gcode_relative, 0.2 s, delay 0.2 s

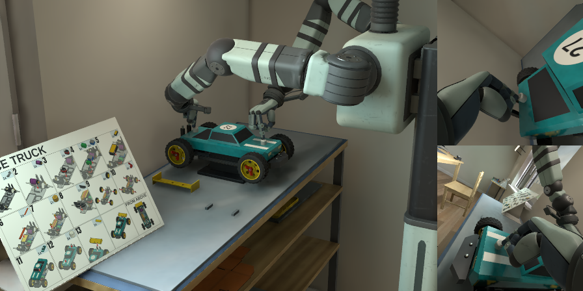R 398 -47 142, -17 39 -91, 40 87 29, 0, tips 18 37 68, 15 39 104, 5 37 63, -9 34 55. L 629 -38 144, 12 -27 -95, -31 90 -30, 0, tips 18 -37 67, 15 -39 104, 5 -36 62, -8 -34 56. Base. Camera -383 1565 772, 47 -81 -35, -87 -49 -1

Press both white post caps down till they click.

T1 G91 G1 X-1.6 Y-0.7 Z10.7 A-0.7 B0.2 C0.0 S0.0
T1 M100 (index) 0.1 1.2 -0.2
T2 G91 G1 X-1.7 Y0.4 Z9.9 A0.7 B0.9 C-0.1 S0.0
